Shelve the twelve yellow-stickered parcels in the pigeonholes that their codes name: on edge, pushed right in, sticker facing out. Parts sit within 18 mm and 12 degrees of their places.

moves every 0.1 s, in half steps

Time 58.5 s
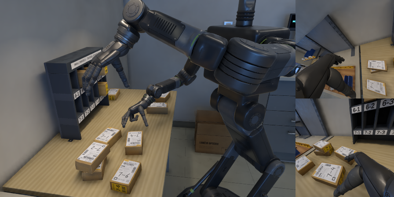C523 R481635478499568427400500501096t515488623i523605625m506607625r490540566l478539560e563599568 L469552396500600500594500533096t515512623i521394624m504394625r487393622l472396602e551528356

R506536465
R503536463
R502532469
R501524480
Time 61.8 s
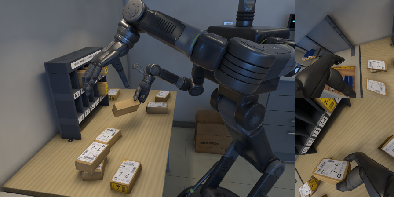C523 R478616509462539416473582550075t515503625i524594627m506593625r490543556l478542551e573611550 L469552396500600500594500533096t515512623i521394624m504394625r487393622l472396602e551528356

R483476569455552482500
R479478567454552488500
R470482560455552492500
R461486554453554496500e492514455
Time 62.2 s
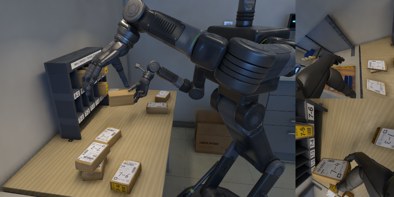C523 R472611523435518426497596526075t516503625i524594627m506593625r490543556l478542551e574614543 L469552396500600500594500533096t515512623i521394624m504394625r487393622l472396602e551528356

R459490542458548499500e491512463
R463494529466538502500e497506480
R474494516478526503500e499502494
R487494508488514502500
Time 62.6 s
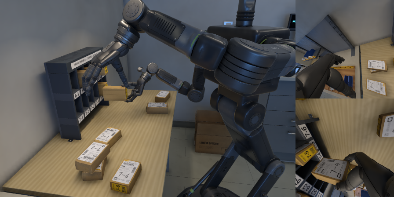C523 R463610530417502445501600501075t516503625i524594627m506593625r490543556l478542551e572616538 L469552396500600500594500533096t515512623i521394624m504394625r487393622l472396602e551528356

hold
hold
R502498498500500502500t499518500
hold
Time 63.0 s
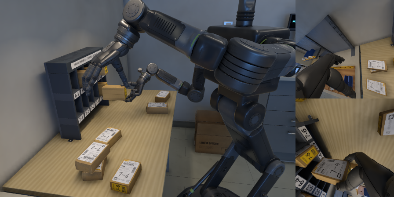C523 R463610531415500447501600499075t516503625i524594627m506593625r490543556l478542551e572616538 L469552396500600500594500533096t515512623i521394624m504394625r487393622l472396602e551528356

hold
R494494499502500502500
R484492500
R470492502504498501500
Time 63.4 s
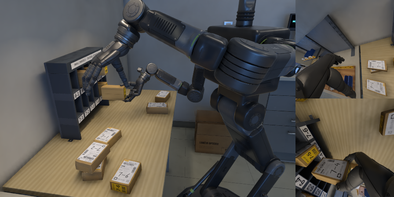C523 R461609531415500447500600500075t516503625i524594627m506593625r490543556l478542551e571616538 L469552396500600500594500533096t515512623i521394624m504394625r487393622l472396602e551528356

R462494503
R452494506502498502500
R449496509
R447496509
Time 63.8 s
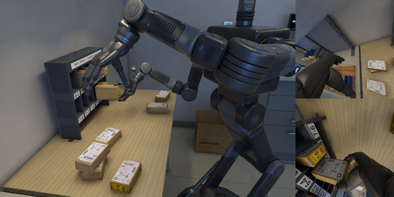C523 R451609532416500445500600501075t516503625i524594627m506593625r490543556l478542551e561614540 L469552396500600500594500533096t515512623i521394624m504394625r487393622l472396602e551528356

R447498509502500500500t498518500
R445498511
R443500509
R443500509
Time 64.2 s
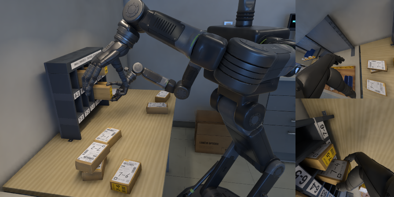C523 R439609534416501445500600502075t515503625i524594627m506593625r490543556l478542551e550611541 L469552396500600500594500533096t515512623i521394624m504394625r487393622l472396602e551528356

R445500509
R453500510
R461500507
R474500505
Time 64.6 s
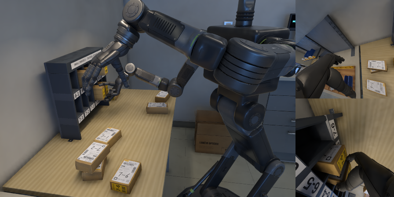C523 R428610537416501445500600502075t515503625i524594627m506593625r490543556l478542551e541608541 L469552396500600500594500533096t515512623i521394624m504394625r487393622l472396602e551528356

R484498502
hold
R496496501
hold
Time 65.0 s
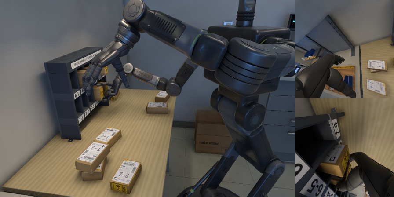C523 R426611537416502446501600502075t515503625i523594627m506593625r490543556l478542551e539607541 L469552396500600500594500533096t515512623i521394624m504394625r487393622l472396602e551528356

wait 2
R500498502t500509500i501497500m500493500
R500500502t501500500i500499500m500499500
R502500502t500499500i500501500m500501500
Rt500499500i500502500m500502500
R502502502t500499500i500502500m500502500
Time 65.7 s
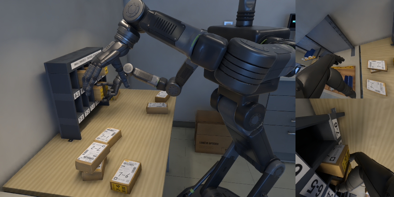C523 R426611537416502446500600502080t515501625i522596626m506595625r490543556l478542551e539607541 L469552396500600500594500533096t515512623i521394624m504394625r487393622l472396602e551528356

R504502501t500498500i501502500m500502500
R510502501t500490499i501507499m500510500r500498504l500498502
R518500500t500487498i502509498m500510500l500499503
R536498497t500491498i502508497r500498507l501498506
